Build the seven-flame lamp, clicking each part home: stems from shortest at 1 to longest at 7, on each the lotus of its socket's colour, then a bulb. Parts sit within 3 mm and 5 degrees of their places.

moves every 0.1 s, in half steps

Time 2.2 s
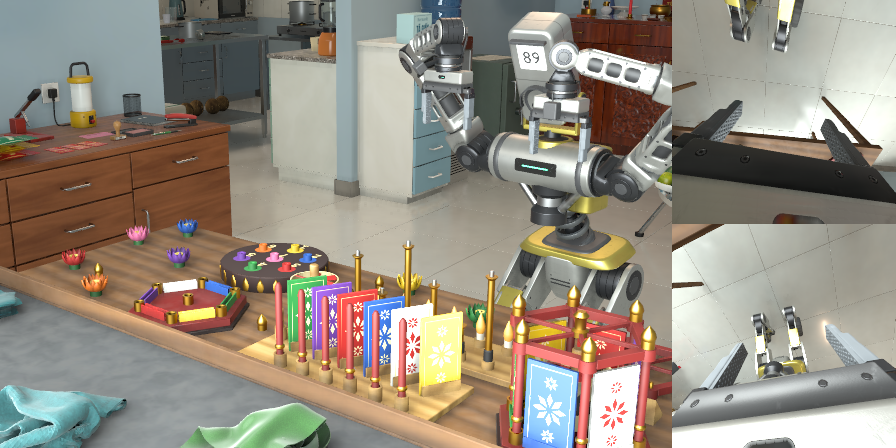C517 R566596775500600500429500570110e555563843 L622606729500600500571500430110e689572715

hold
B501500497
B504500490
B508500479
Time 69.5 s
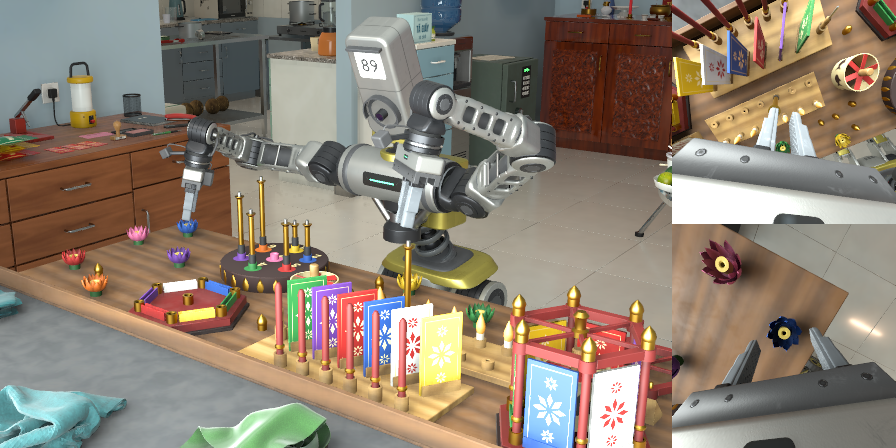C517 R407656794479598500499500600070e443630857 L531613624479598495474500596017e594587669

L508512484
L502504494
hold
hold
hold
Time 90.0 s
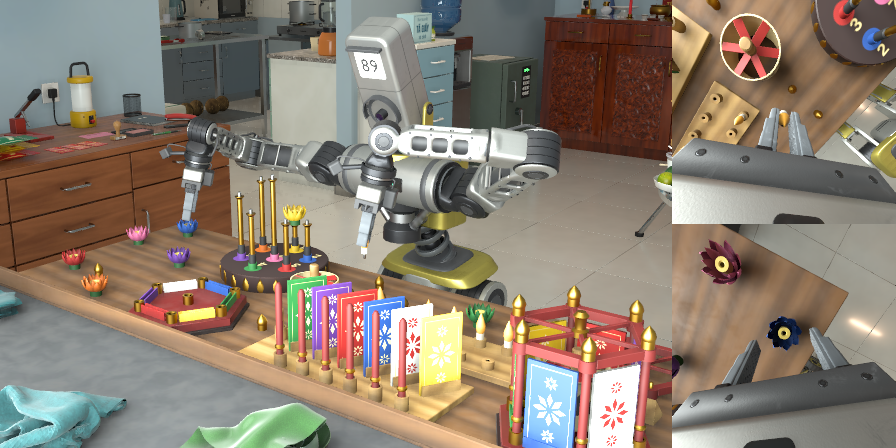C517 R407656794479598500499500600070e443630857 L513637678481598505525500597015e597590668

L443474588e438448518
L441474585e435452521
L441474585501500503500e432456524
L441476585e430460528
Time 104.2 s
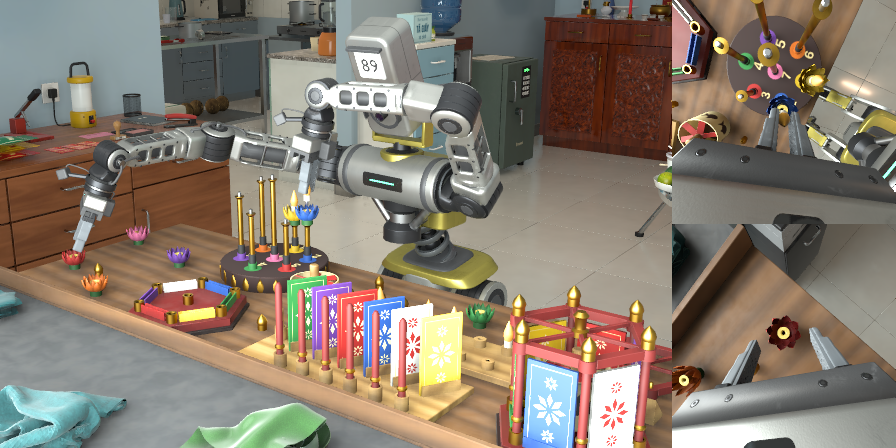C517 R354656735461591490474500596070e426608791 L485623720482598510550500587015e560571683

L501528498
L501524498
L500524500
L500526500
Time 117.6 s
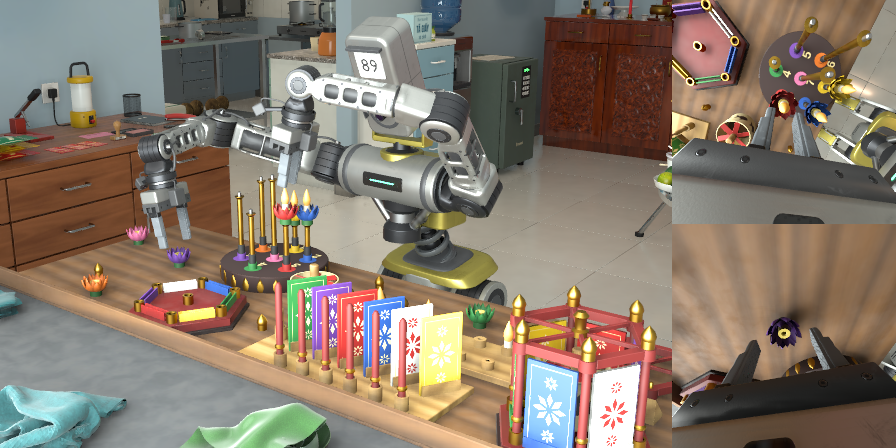C517 R409656737518598490550500587070e426604810 L476613704482598511550500587025e555575682

L560502464e562500476
L577516453500500500540
L585526448500500500540
L587532447498500499533
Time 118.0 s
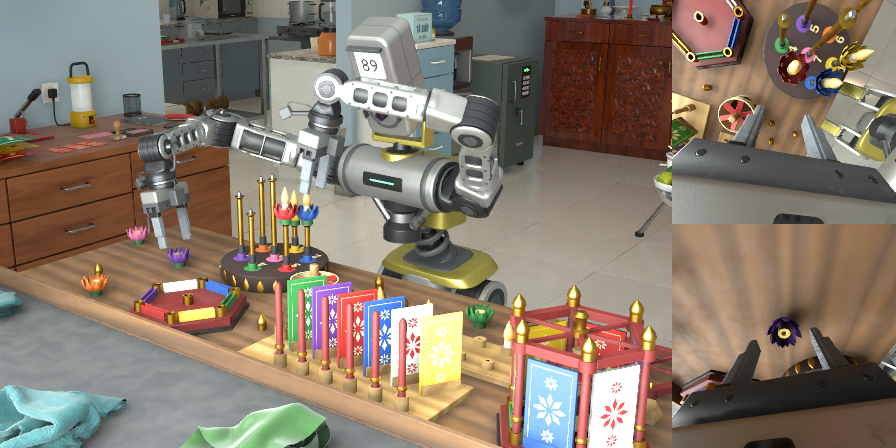C517 R410656737518598490550500587070e426604810 L491615694482598511550500587065e571577675

L587536448
L585536448e587538476
L584538450e585540482
L584538450e584546486
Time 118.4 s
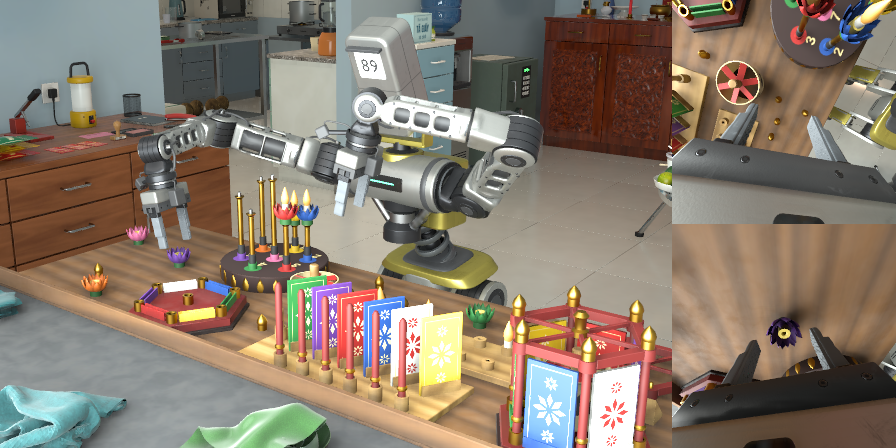C517 R409656737518598490550500587070e426604810 L510623683482598510550501587070e590585669

L582540449e582552491
L582542449e580556497
L584540450
L584540450
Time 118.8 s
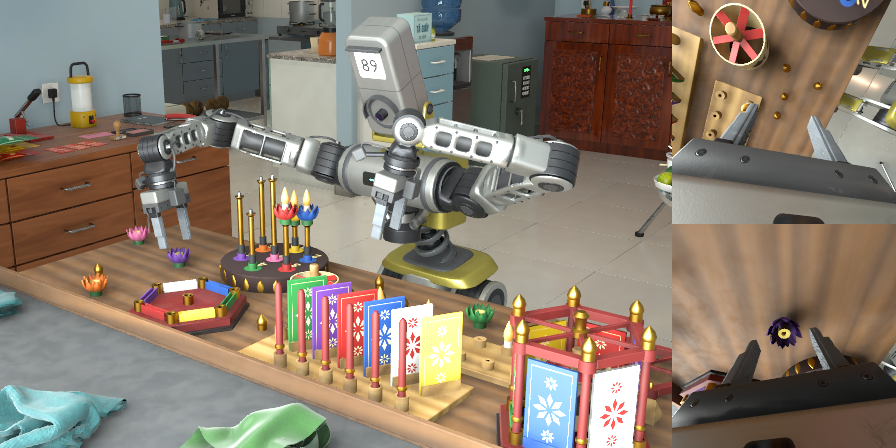C517 R409656737518598490550500587070e426604810 L528632672482598510550501587070e607598668

L582542451
L582542451
L584544452
L584544452
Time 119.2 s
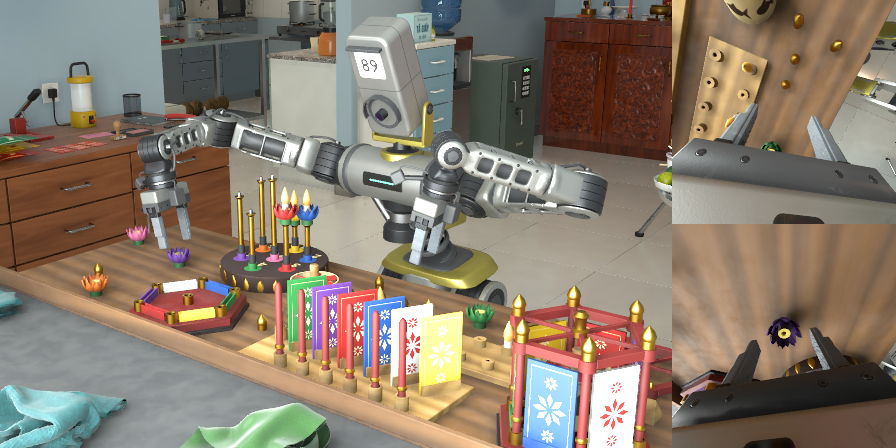C517 R409656737518598490550500587070e426604810 L546641661482598510550500587070e622613671

L582544451
L582544451
L576542455
L567538461
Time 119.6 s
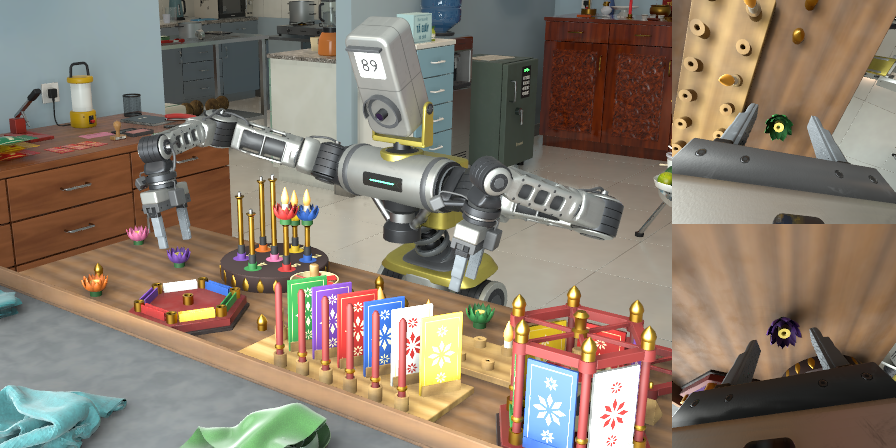C517 R410656737518598490550500587070e426604810 L563651651482598510550500587070e631625678

L550532473
L530524483
L513514492
hold
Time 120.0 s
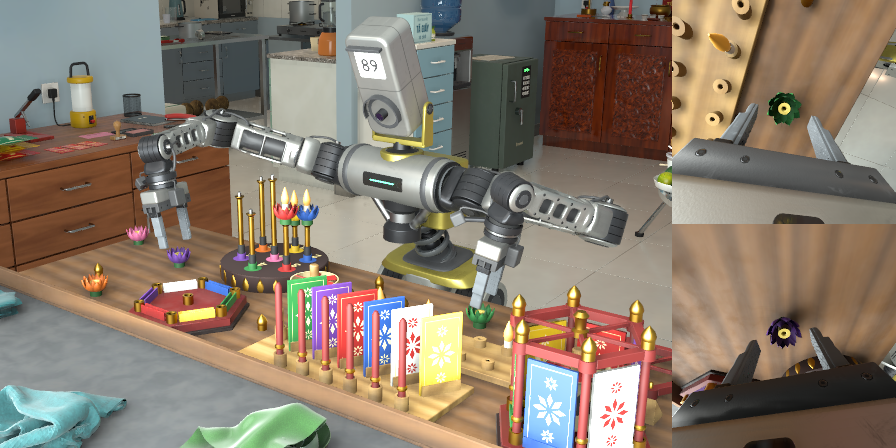C517 R410656737518598490550500587070e426604810 L571656647482598510550500587070e634629681

hold
hold
hold
L495518502e497510501
L492534505
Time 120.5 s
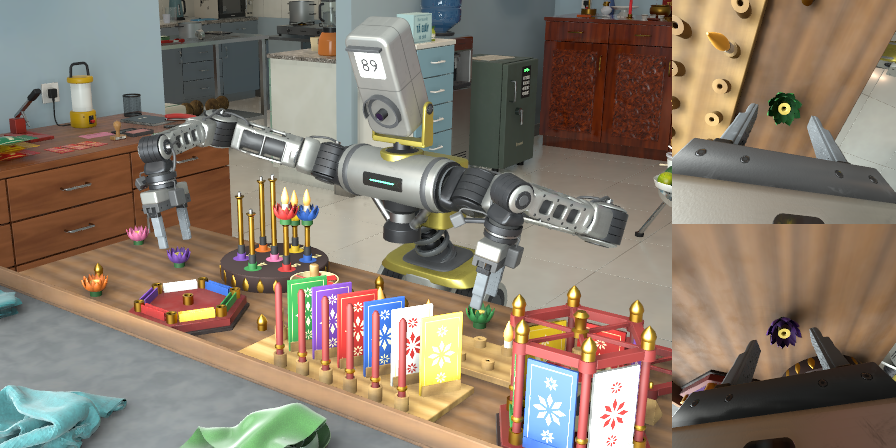C517 R410656737518598490550500587070e426604810 L570658647482598510550500587070e634630681

L492538504
L494534504
L497522503
L497510501
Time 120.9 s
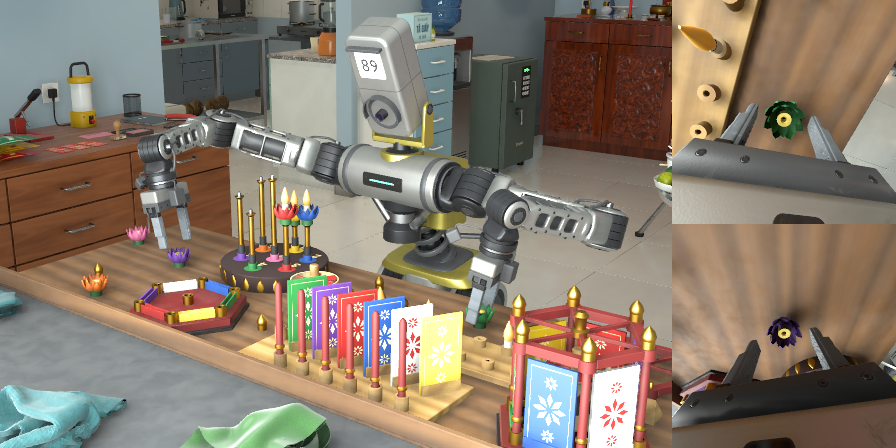C517 R410656737518598490550500587070e426604810 L569664648482598510550500587070e635631682

hold
hold
L500500500500500500460
L500500500500500500460
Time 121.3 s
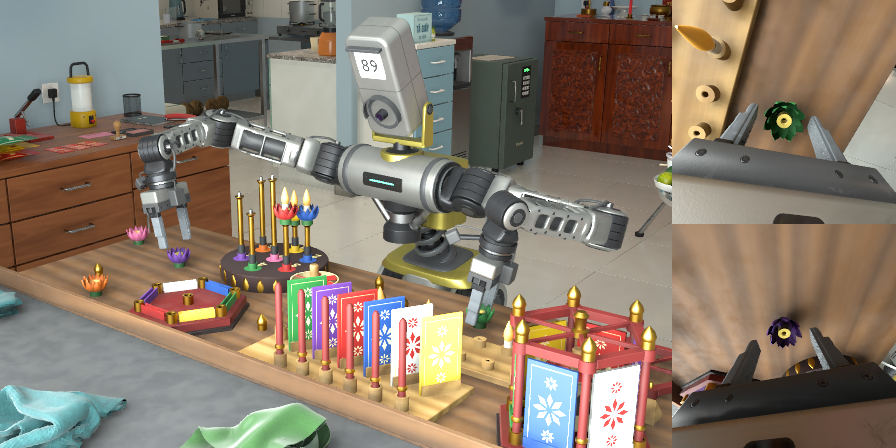C517 R410656737518598490550500587070e426604810 L569665648482598510550500587061e635631682

L500500500500500500460
L500500500500500500490
L500498500502500501490
L500486500500500500490
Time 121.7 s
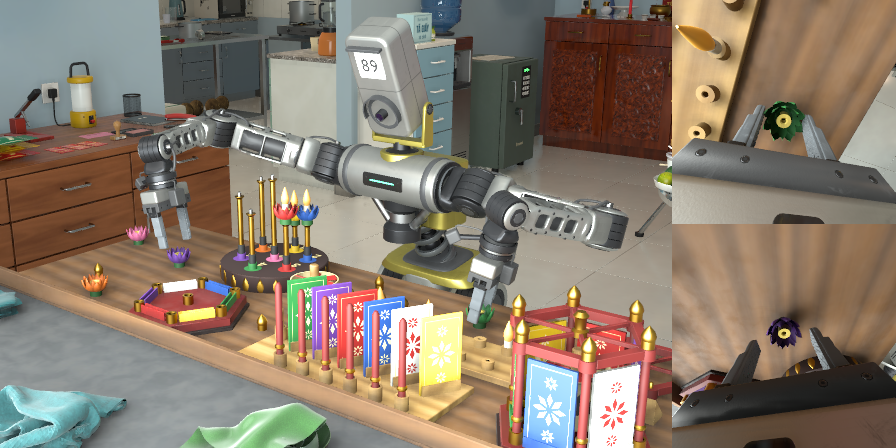C517 R410656737518598490550500587070e426604810 L569664648482598511550500587052e635631682

L499472502
L489458507500498500500
L476450515502496501500
L453442523
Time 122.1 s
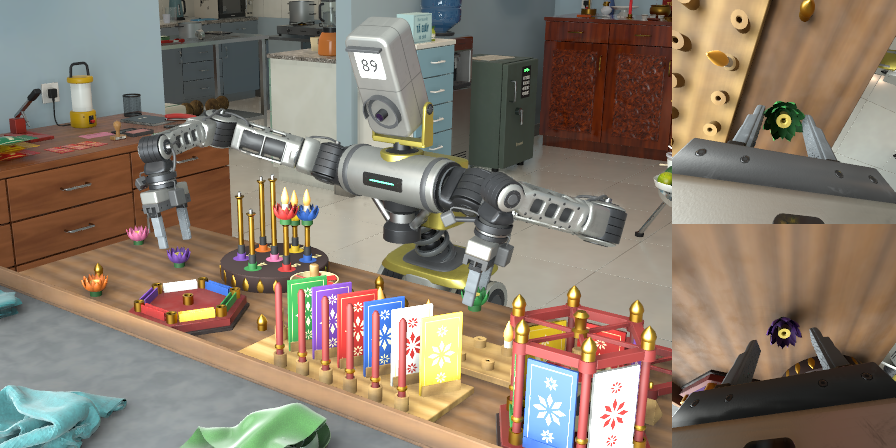C517 R410656737518598490550500587070e426604810 L565655650482598510548500588052e633628680

L433436531500498500500
L422438533
L420442533
L418446532500502500500e443430469
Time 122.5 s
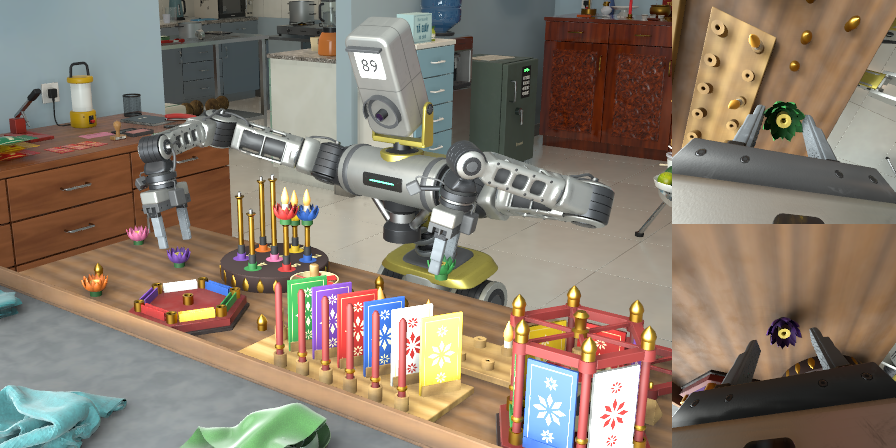C517 R410656737518598490550500587070e426604810 L549642657482598510548500588052e624616672

L414448533500506500500e439422476
L414450533500508500500
L414454533500510500500
L411456534500512500500
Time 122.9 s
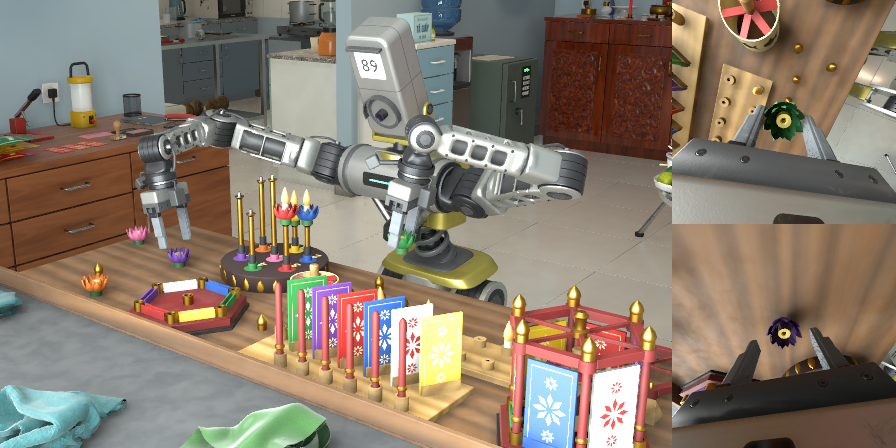C517 R410656737518598490550500587070e426604810 L530631664484598511554500584052e609600668

L411458534498512499500
L411460534498512499500e415444499
L410460536500512500500e413448507
L408462537500510500500e409456510
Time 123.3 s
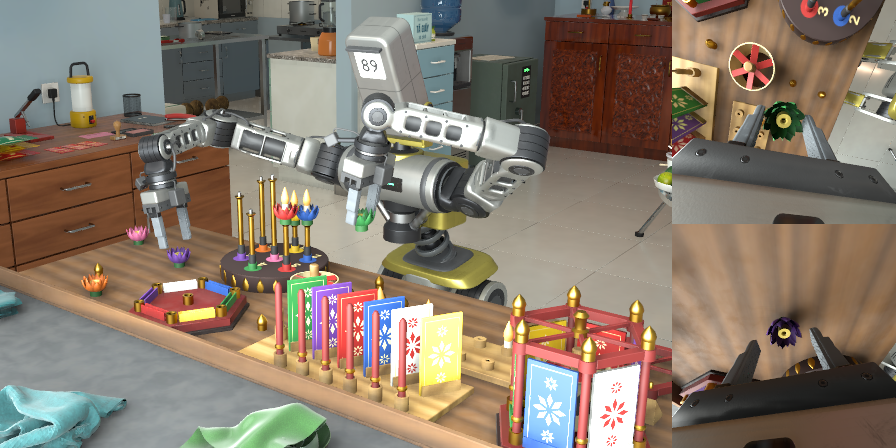C517 R410656737518598490550500587070e426604810 L510622672486598512561499579052e591588667

L408466537498510499500e407462515
L409468539498508499500e408468520
L408472541e408474526
L408474541e410478531
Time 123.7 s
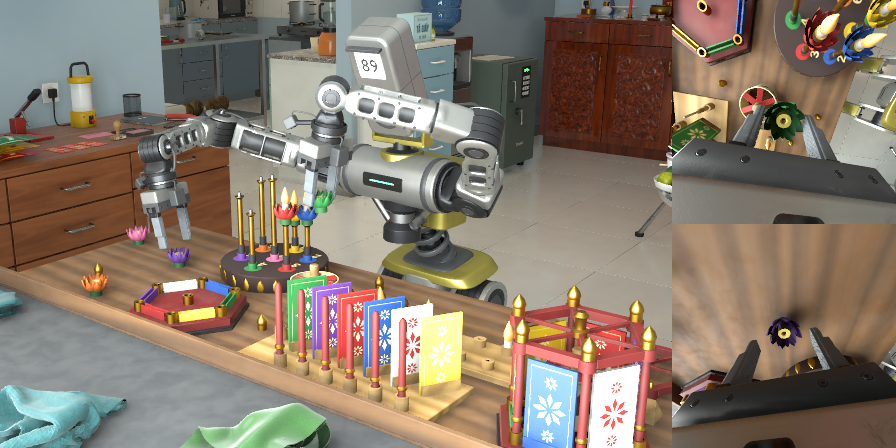C517 R410656737518598490550500587070e426604810 L491616681487599511564500577052e570581672

L408478543e410482538
L408482548501496503500e413486541
L409488552501492503500
L412496555501488503500
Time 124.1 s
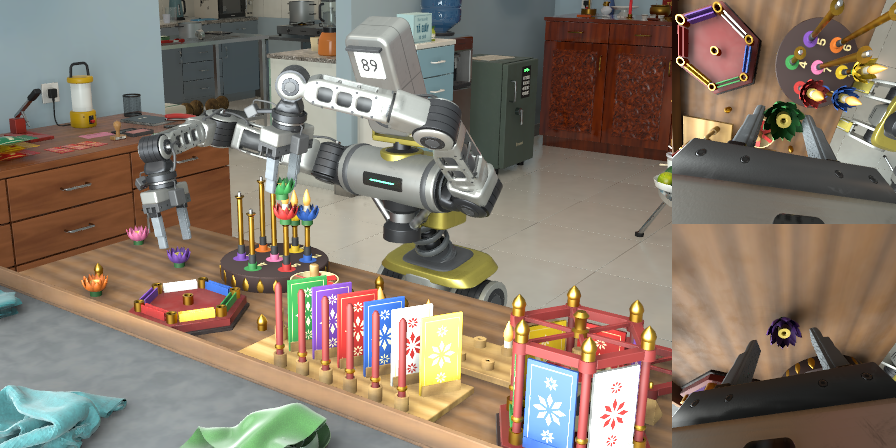C517 R410656737518598490550500587070e426603810 L471612691486598512561499579052e550578681

L417504559501486503500
L427516561501484504500
L440526559501484504500
L465530545501488503500
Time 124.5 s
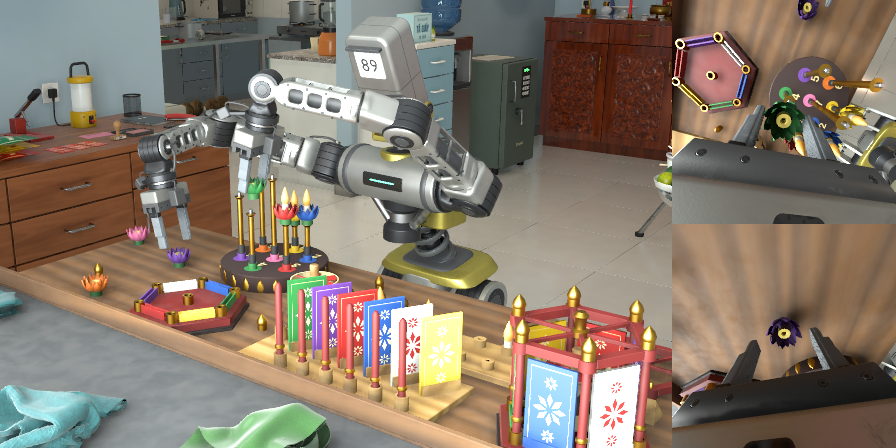C517 R409656737518598490550500587070e426604810 L456616704483598510552500585052e536579690

L483526528502492501500
L495516513
hold
hold
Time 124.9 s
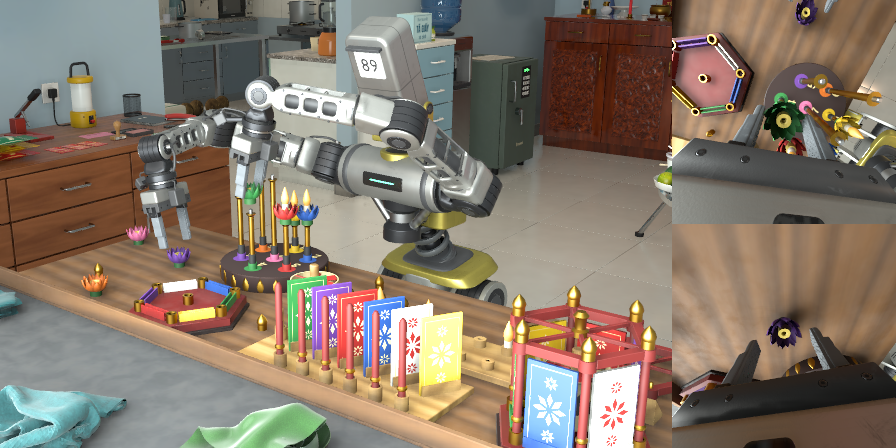C517 R409656737518598490550500587070e426604810 L455619707483598511550500587052e535580691

hold
hold
L500510500
L502520501499500502500
L500526500
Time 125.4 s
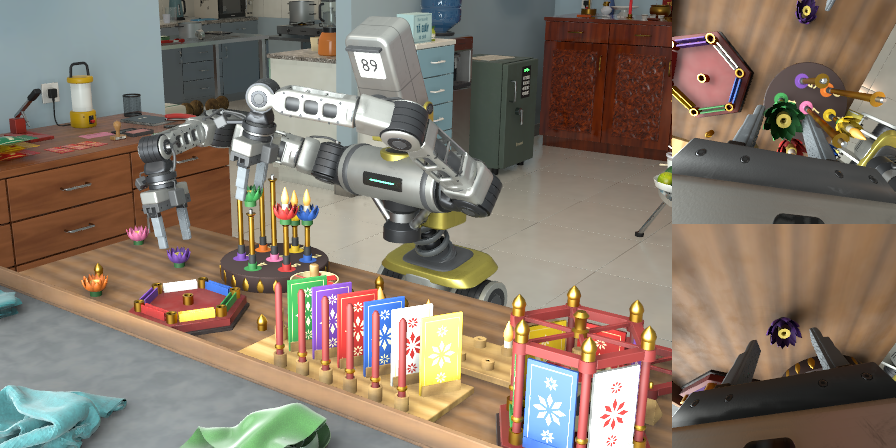C517 R409656737518598490550500587070e426604810 L455621707482598510550500587052e535580690

L500524500
L500524500e501502496
L500524500e503500499
L500530500
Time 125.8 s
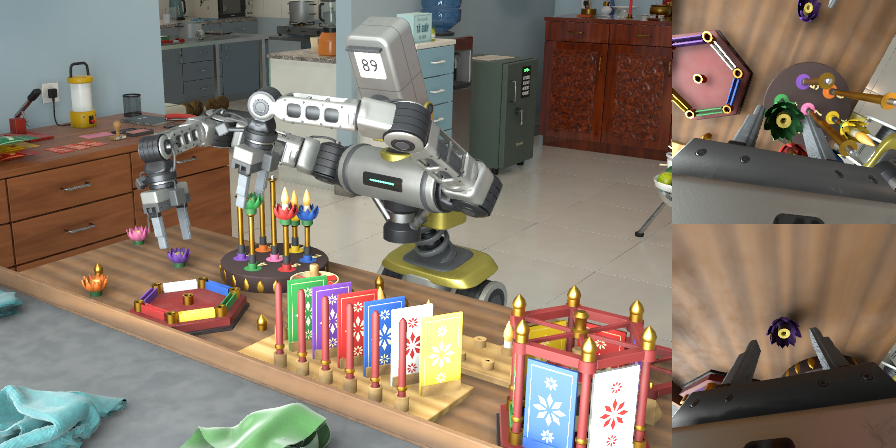C517 R410656737518598490550500587070e426604810 L455625707481598510550501587052e536580689

L500538500
L500538500
hold
L501538498
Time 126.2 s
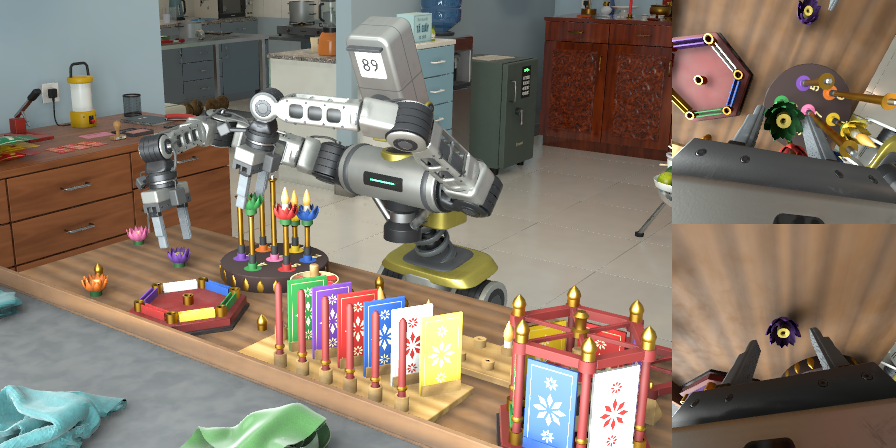C517 R410656737518598489550500587070e426604810 L455625707479597510550501587052e537580688

hold
L501536498
L501520498
L500504500
L500500500
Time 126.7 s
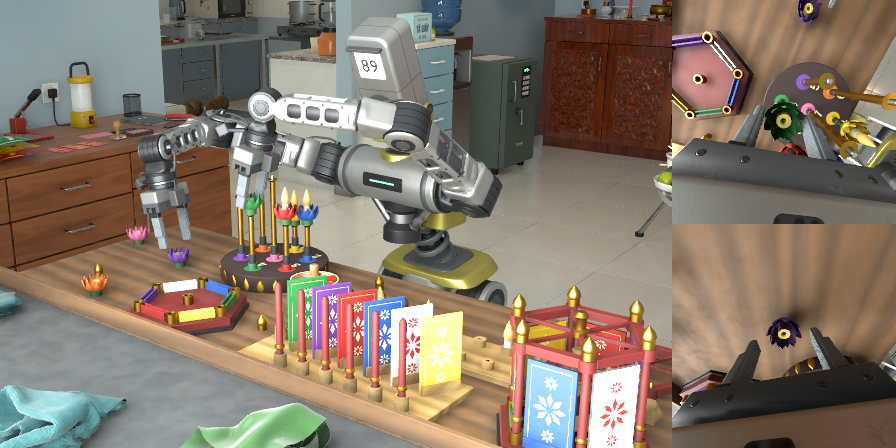C517 R409656737518598490550500587070e426604810 L455625707481598510550501587052e536581689

L500500500501500496514
L500500500501500498500
hold
hold
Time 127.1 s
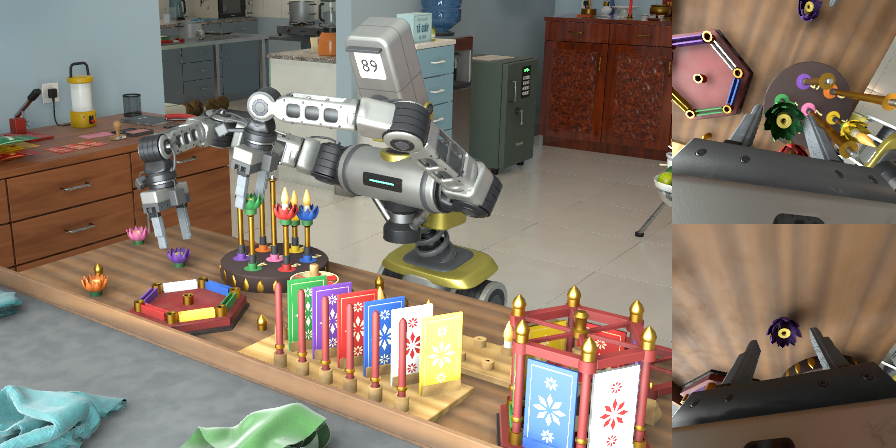C517 R410656737518598490550500587070e426604810 L455625707482598510550501587066e536581689

hold
hold
L502496501
L503474499
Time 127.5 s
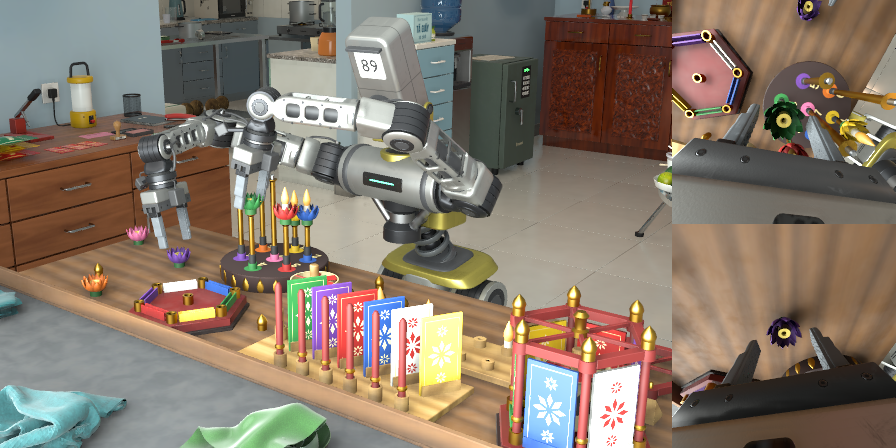C517 R409656737518598490550500587070e426604810 L455624707482598510550500587066e536581690

L503450491
L497446467
L492454440
L507470422
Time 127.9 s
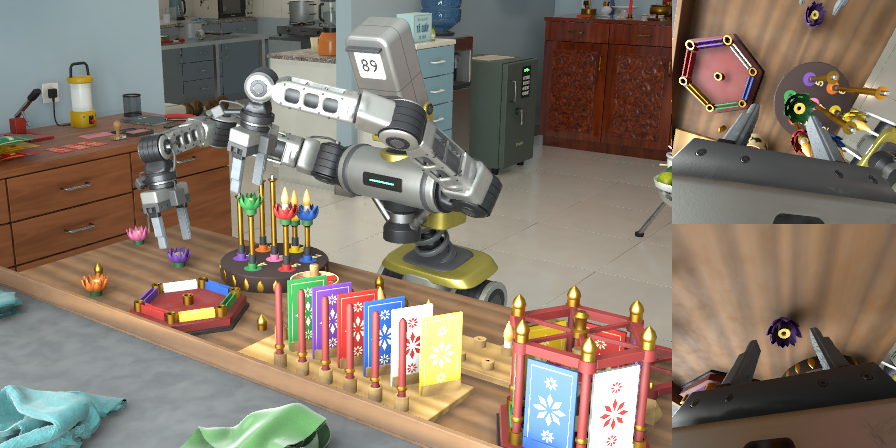C517 R409656737518598490550500587070e426604810 L455614698482598510550500587066e534580692

L534484419500500500466
L563500431
L587512448e595488439
L598520463e608490441
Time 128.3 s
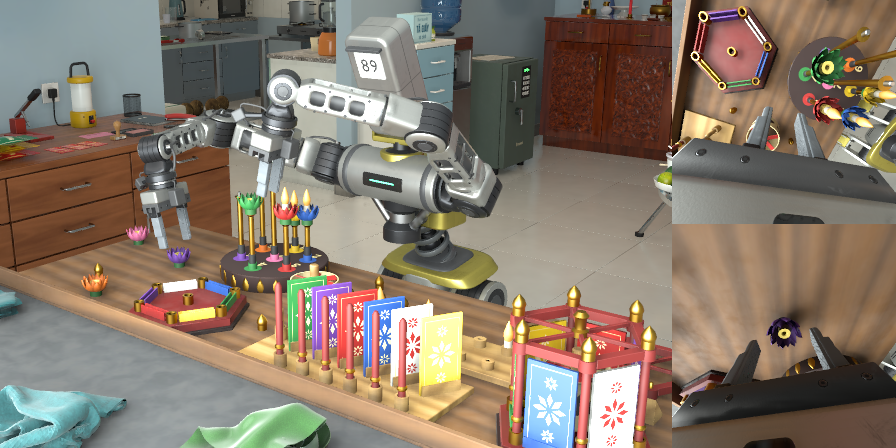C517 R409656737518598490550500587070e426604810 L470614684482598510550500587032e546580682

L603524475e610498448
L604530484e607506456
L604534489e607512464
L602536488e604520472
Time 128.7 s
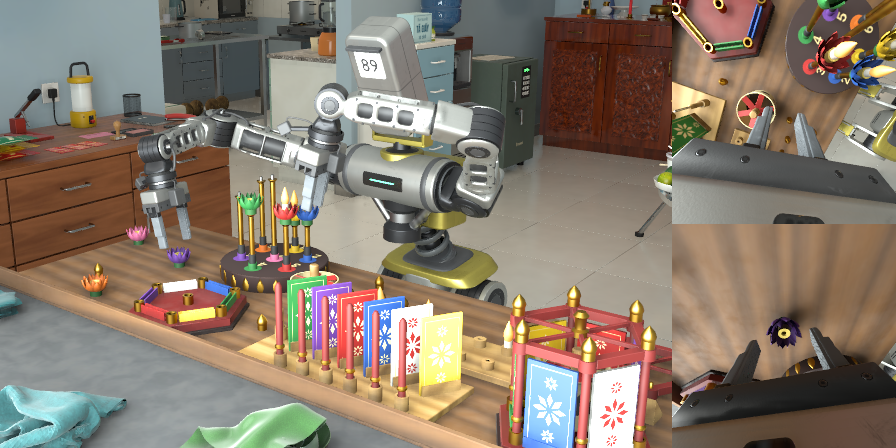C517 R410656737518598490550500587070e426604810 L492621681481598510550501587032e570580672

L600538487e599526479
L599542485
L597544480
L592548469
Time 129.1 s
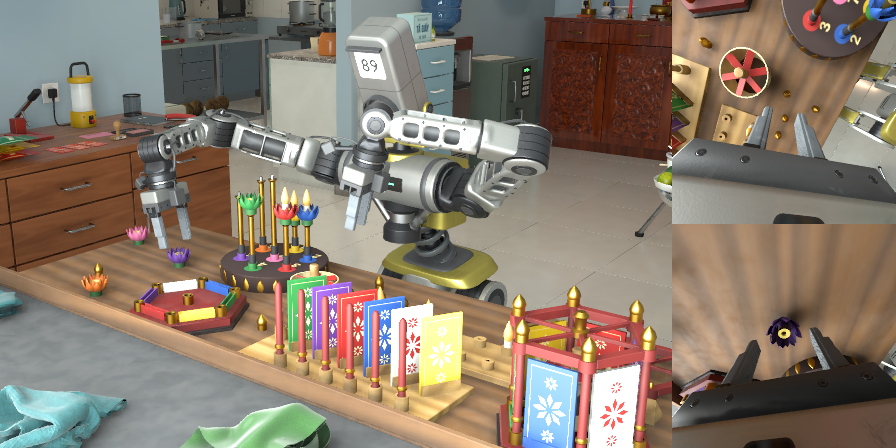C517 R410656737518598490550500587070e426604810 L513630677481598510550500587032e592588667

L586552463
L570556447e566550499
L551556431
L522550421
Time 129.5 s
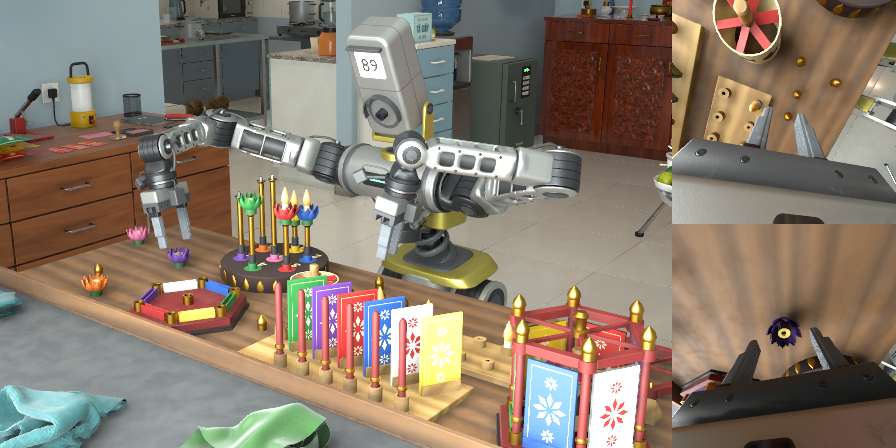C517 R410656737518598490550500587070e426603810 L526642664481598511550500587032e607599667

L500544419
L486532438
L483520458
L489508479
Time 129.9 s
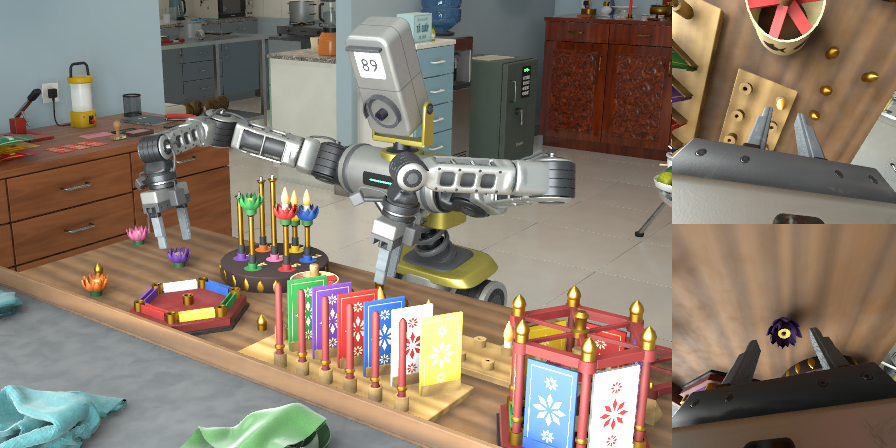C517 R409656737518598490550500587070e426604810 L524648652482598511550500587032e604602664

hold
hold
hold
hold
L495524502
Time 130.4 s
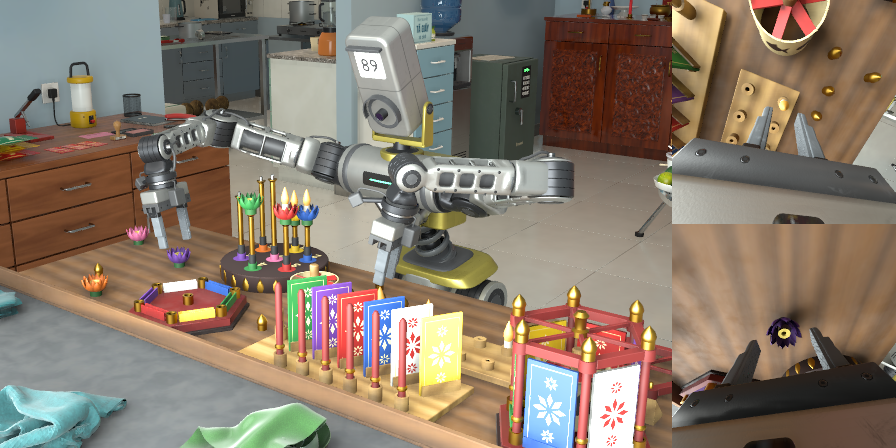C517 R410656737518598490550500587070e426604810 L524648652482598510550500587032e603602664

L492546505
L492550505
L492538505
L495524502
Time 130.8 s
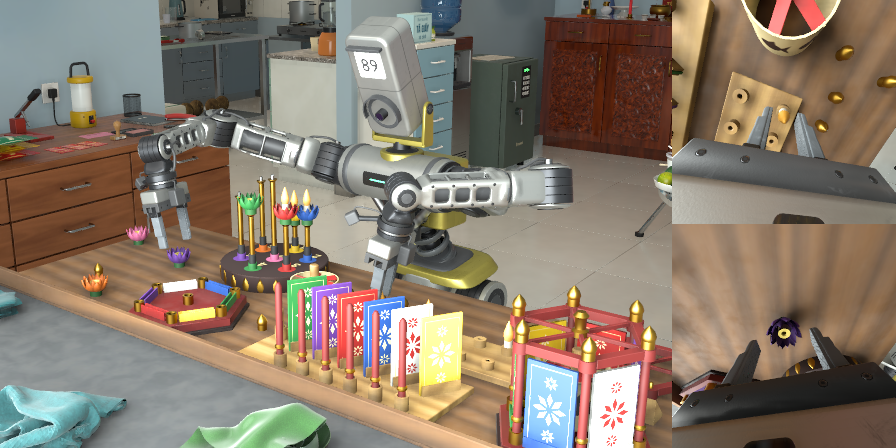C517 R410656737518598490550500587070e426604810 L522658653482598510550500587032e602605663

L497512501e497496501
L500504500
hold
L500500500
L500500500500500500468
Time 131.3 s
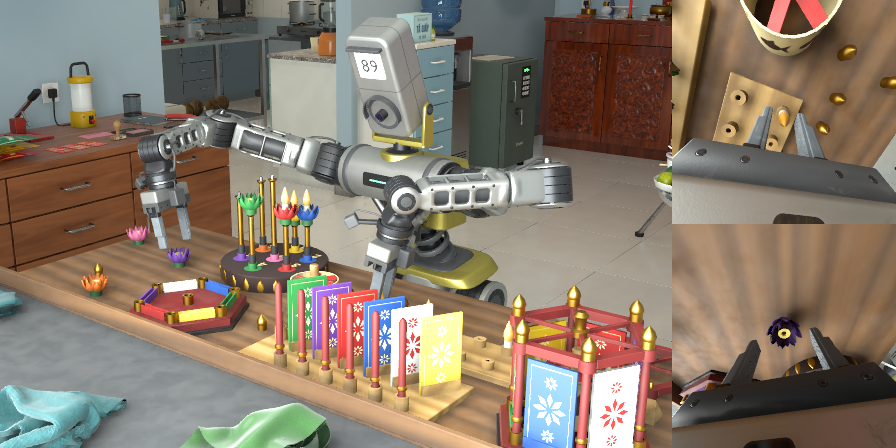C517 R410656737518598490550500587070e426604810 L522659653482598510550500587032e602604663

hold
hold
hold
L500486500
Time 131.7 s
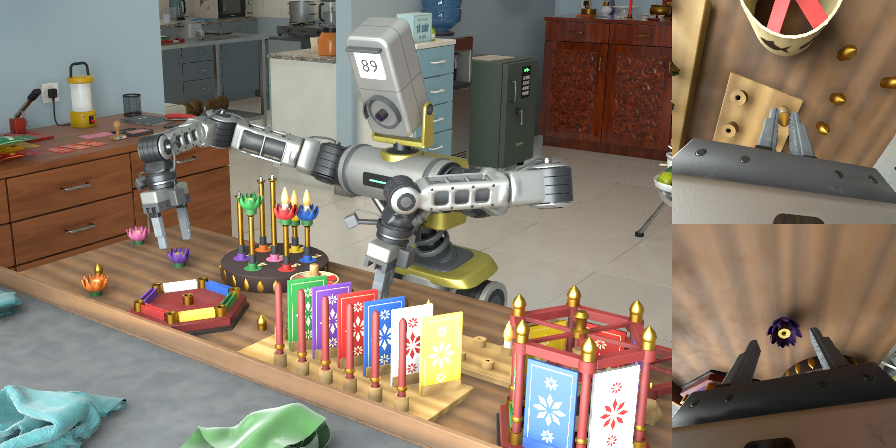C517 R409656737518598490550500587070e426604810 L522659653482598510550500587015e602604663

L500460500
L495440509
L485436524
L469436538499500497500
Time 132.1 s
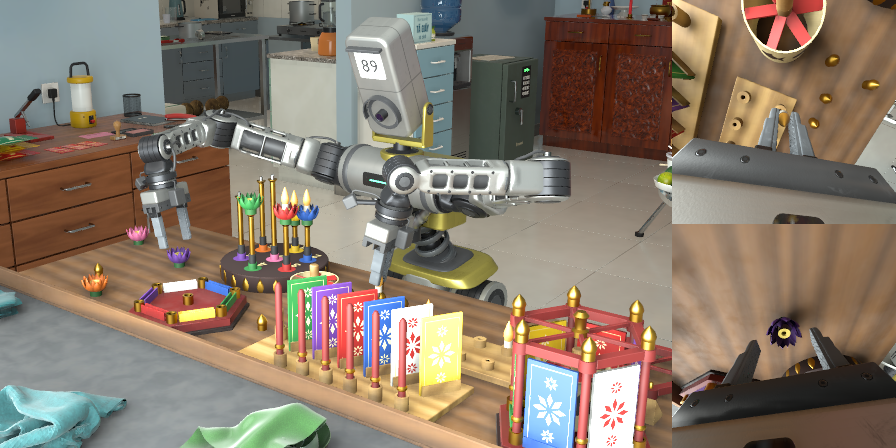C517 R410656737518598490550500587070e426604810 L520648655482598510550500587015e601601664

L456436552
L445438559e450450509
L440444559e445450512
L436446560e438452514
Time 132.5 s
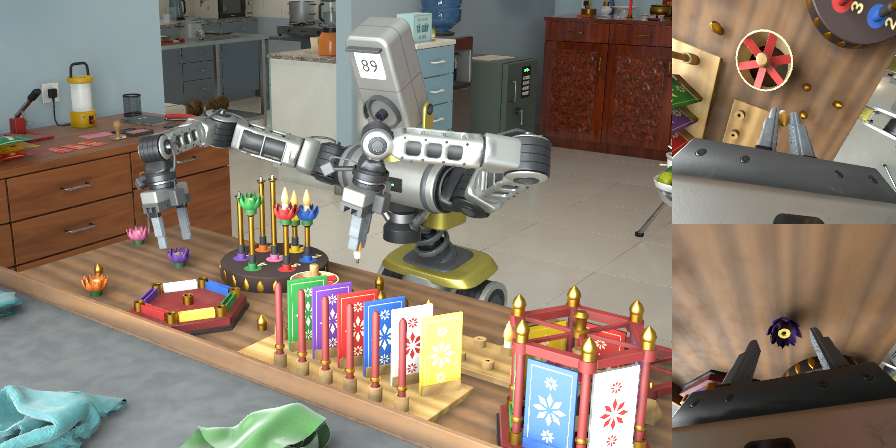C517 R410656737518598490550500587070e426604810 L509635667483598510550500587015e590591666

L434448559e434456517
L432450558e430460522
L429452560e429464525
L428454559e427466531
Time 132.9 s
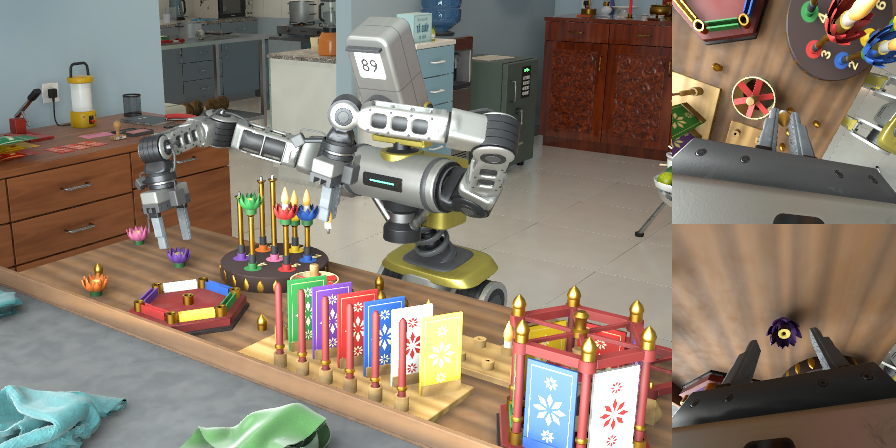C517 R410656737518598490550500587070e426604810 L495624680483598510550500587015e575582670

L428456559
L426460558
L424462557
L420466556
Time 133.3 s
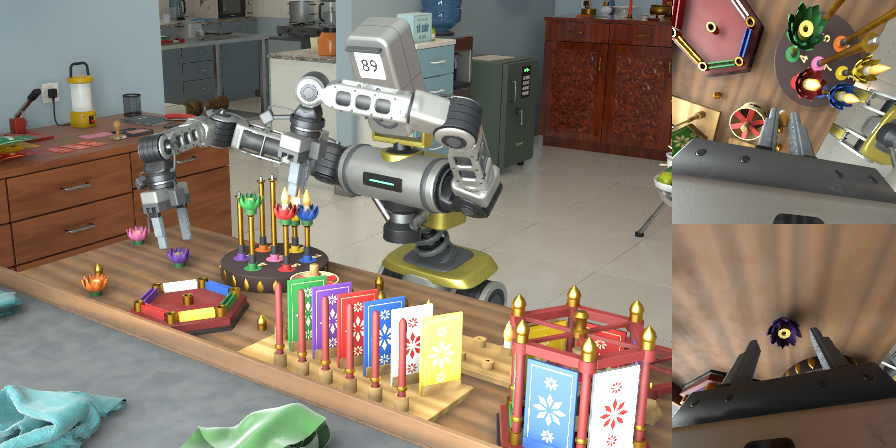C517 R410656737518598490550500587070e426604810 L479615693483598510550500587015e558576679

L419470554
L420478552501500503500
L423486547
L438498535
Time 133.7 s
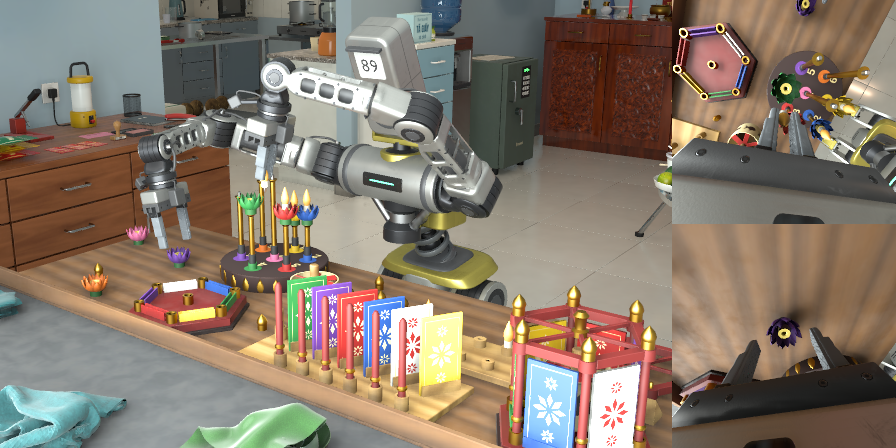C517 R409656737518598490550500587070e426604810 L461609704483598510550500587015e540576690

L458510521
L478512509
L491506501
hold
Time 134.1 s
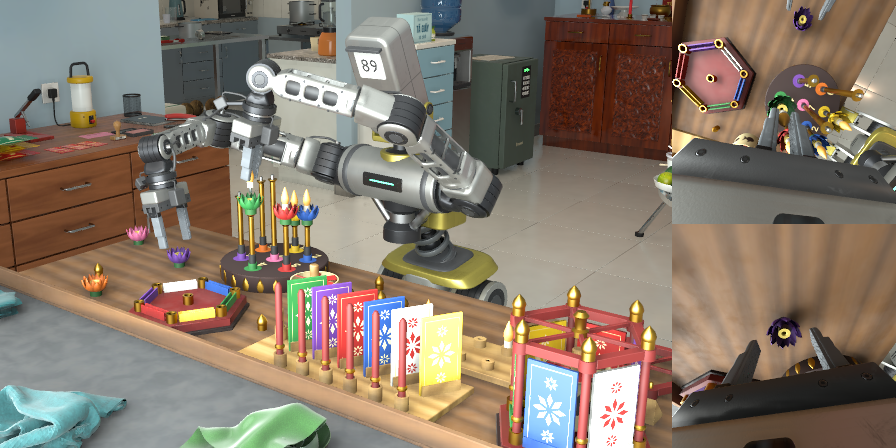C517 R409656737518598490550500587070e426604810 L455611707482598510550500587015e534578694

hold
hold
hold
L500512500e504496499
L500522500
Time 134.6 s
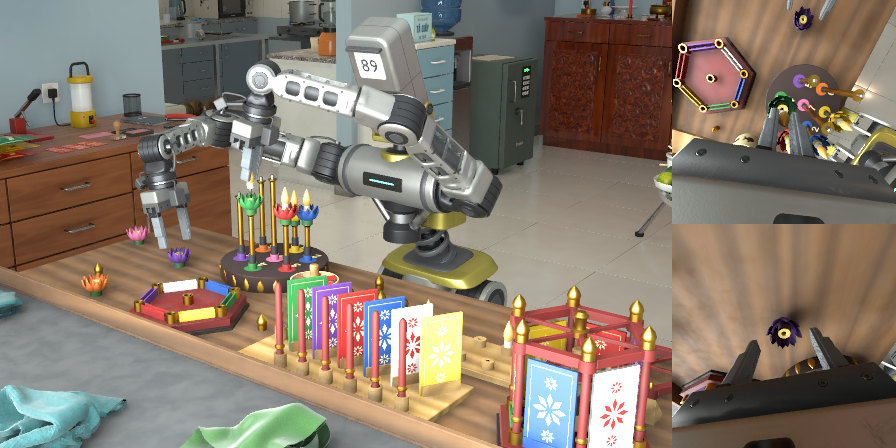C517 R410656737518598490550500587070e426604810 L455612707482598510550500587015e534578694

L501524498
L501524498
L500526500
L500530500
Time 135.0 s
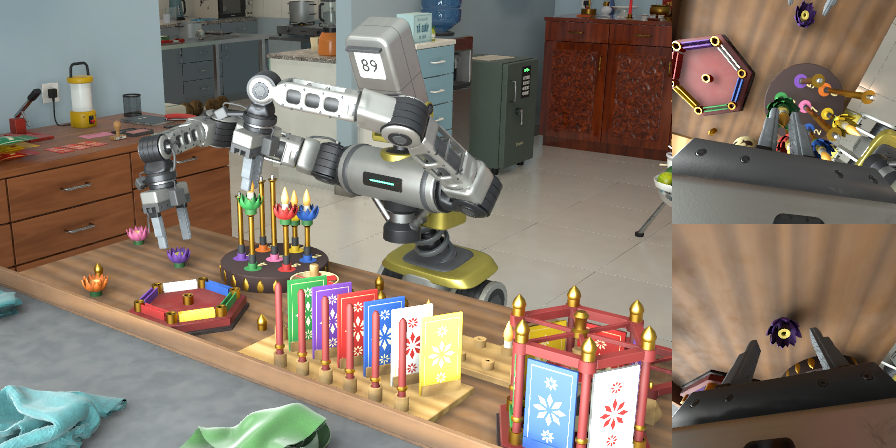C517 R409656737518598490550500587070e426604810 L455617707482598510550500587015e535579692

L501528498
L500538500
L498540499
hold
